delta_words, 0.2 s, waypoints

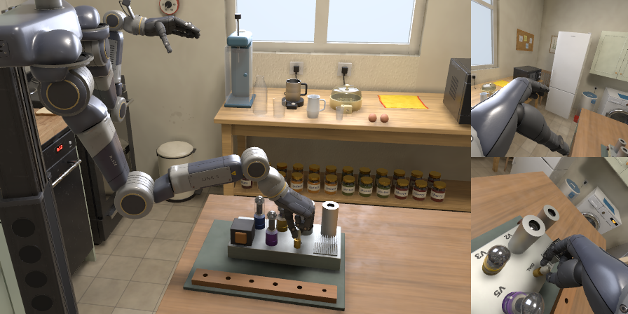R 152 693 1020, 0 100 0, 100 0 2, 0, tips 4 40 124, 27 57 125, 6 45 69, -10 42 62, -21 41 55. L -175 286 1519, 67 55 -50, -73 38 -57, 96, tips 15 12 123, 21 -106 124, 4 -106 125, -13 -107 122, -28 -104 102. Base. Camera 797, -1 42 91, 100 2 0

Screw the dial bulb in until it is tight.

R right 0t511508499i496490498m500500499r500500499l500500500 L right 0
